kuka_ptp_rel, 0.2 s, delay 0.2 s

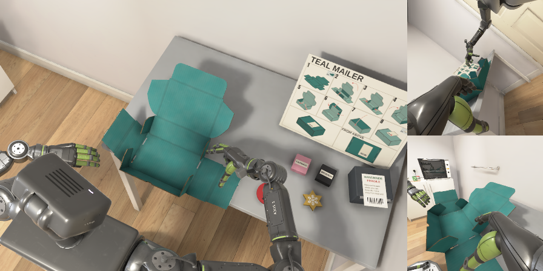R joints 60 65 -64 98 -55 56 163, 438 -191 925, -34 51 -79, 73 67 12, 96, tips 15 -13 123, 24 106 124, 7 106 125, -10 41 66, -22 39 59. L joints -47 53 23 127 123 -45 -95, 287 232 842, 40 -44 -80, -22 81 -55, 77, tips 15 0 125, 21 -93 125, 4 -93 126, -12 -94 122, -27 -95 107. Torso joints 374. Base. Camera -74 -373 2136, 44 20 -88, 43 -90 1

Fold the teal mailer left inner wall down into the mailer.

R: PTP_REL {A1 -2.66, A2 -0.40, A3 0.59, A4 -1.50, A5 4.45, A6 -2.83, A7 0.94}
L: PTP_REL {A1 -0.17, A2 2.50, A3 0.43, A4 0.68, A5 -1.47, A6 0.07, A7 2.36}
L: GRIP(78.0)
